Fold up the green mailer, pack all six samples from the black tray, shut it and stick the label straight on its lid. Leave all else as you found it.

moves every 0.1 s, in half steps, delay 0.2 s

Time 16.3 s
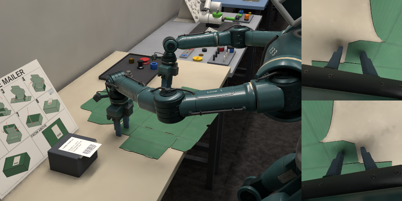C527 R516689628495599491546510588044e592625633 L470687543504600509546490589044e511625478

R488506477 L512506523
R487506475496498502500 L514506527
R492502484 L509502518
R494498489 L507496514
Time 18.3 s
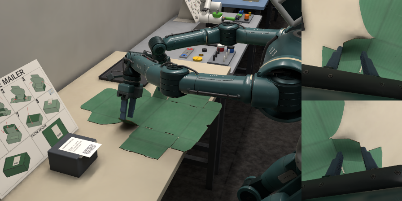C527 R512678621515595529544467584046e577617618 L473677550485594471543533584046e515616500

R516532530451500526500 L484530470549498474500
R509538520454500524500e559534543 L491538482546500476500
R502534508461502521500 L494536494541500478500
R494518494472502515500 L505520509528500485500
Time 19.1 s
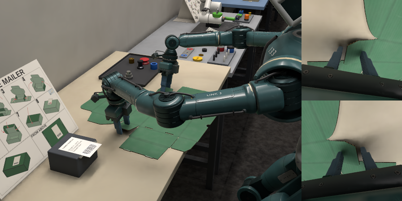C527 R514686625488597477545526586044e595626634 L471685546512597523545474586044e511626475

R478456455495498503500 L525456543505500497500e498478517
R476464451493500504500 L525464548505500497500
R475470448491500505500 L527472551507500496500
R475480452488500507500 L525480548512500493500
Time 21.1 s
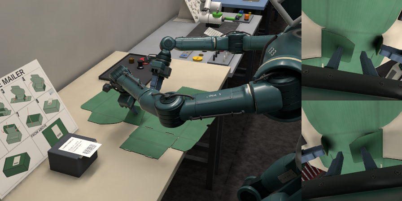C527 R502676601476584452539554575044e590629630 L483674569525584548538446575044e512628481

R591476565527500486500 L497474388473500514500
R610500566528500485500 L507500372472500515500
R613516564528500485500e582486545 L512518369471500513500
R612536561524500485500e586492538 L516536372474500511500
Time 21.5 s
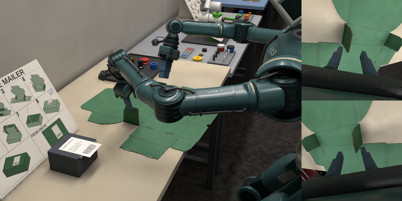C527 R515665614483593467543537582044e599621638 L480663552516593533543463583044e510619469

R609554556518500488500e589502532 L517552378480502509500
R602568552515500490500 L517566387483502507500
R593570548514498493500 L515570397485500506500
R557544526 L510544438
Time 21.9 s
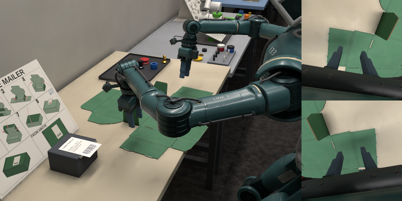C527 R541673628492599486546516587044e622620648 L484671522507599514545484588044e514620445

R521516509503500496500 L504516478
hold
hold
R499518498 L502518504e499502503
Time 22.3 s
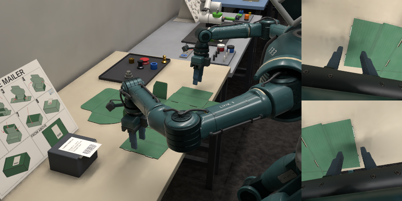C527 R551680633495599491546511588044e628621649 L486679511505599510545489588044e517621439

R498536496 L503536505e498506505
R497546495 L504546507
R495542496 L504542507
R494526489 L506526511
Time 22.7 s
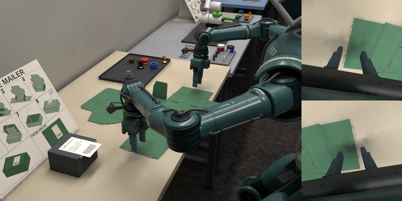C527 R551684633496599491546510588044e627622648 L486683511505599509545489588044e517622439

R492508484 L508508516
R489508479 L511506521
R489506479496500502500 L512506523
R491502482 L509502518
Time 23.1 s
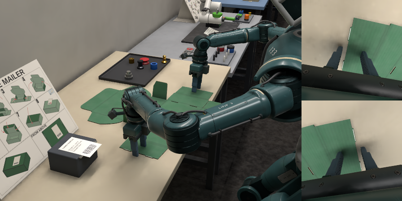C527 R550689632496600492546509588045e626625648 L486687512504600508545491589046e516623441

R493498488 L506498511502502499500
R494488489502498499500 L505488509498502501500
R496480488507498496500 L506478511493502504500
R494474485518500491500 L508474514482502509500
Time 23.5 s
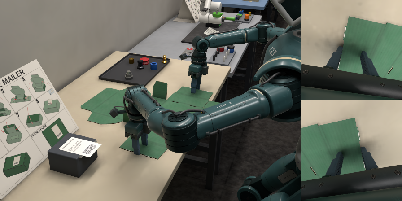C527 R549689630497600492546508588045e624625648 L487687515504600507545492589045e516623443

R492476481525500487500 L508476516474502514500
R489476479530498484500e443478487 L510476519470502516500
R490478476530498484500 L511476521470500516500
R488480473532498483500 L513480525468500517500
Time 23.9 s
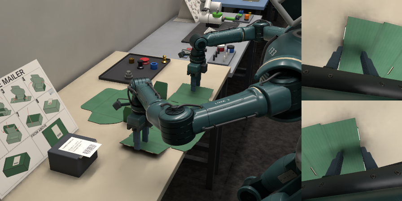C527 R549684629504600506547493588046e619623647 L488683515497600493546507589046e513621448

R488484473530500484500 L513484525468502517500e487486575
R489492479518500491500 L511492521482502509500e493486547
R492500484505498497500 L508500514496502502500e498494517
R494506489
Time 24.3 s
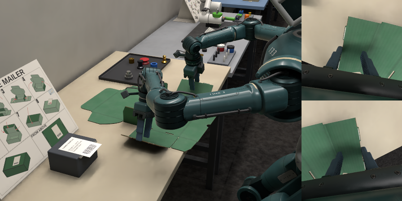C527 R547679627517594531544465583046e605619642 L489678518484593468542536583046e510618462

L505504509504502498500
hold
R496506493491498505500 L504506507507502496500
R505506509472498515500 L494506489526502486500
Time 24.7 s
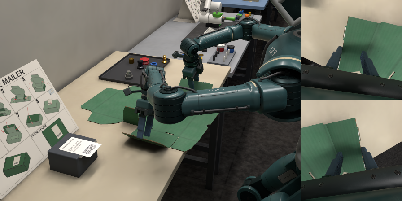C527 R547678626519592535543460581046e603619641 L490677519482592465541539582046e510617464

R514508526451498524500 L486506474548502475500
R518520534447500528500 L483520468555500471500
R513534529449500527500 L488536473551500473500
R507540517456500523500 L492542484542500478500
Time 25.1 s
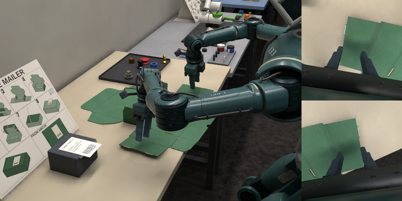C527 R548680629510598518545479587044e613620645 L488678516490598481545521587044e511618454

R501534506466500518500 L495534496534500482500
R496518493478500514500 L503518510523500488500
R492500484485500510500 L509500518518500491500
R490474481484500508500 L510474519516500492500
